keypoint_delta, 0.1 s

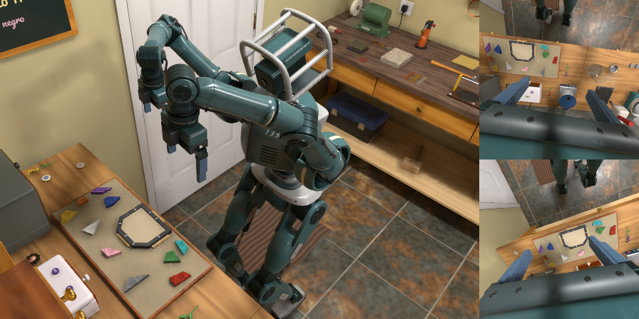R -223 772 1012, 0 100 0, 64 0 -77, 110. L -97 643 680, 0 100 0, 64 0 -77, 110. Base. Camera 1161, 3 68 73, 100 -4 0

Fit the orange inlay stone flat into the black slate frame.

R500500500 L500500500 B550501529
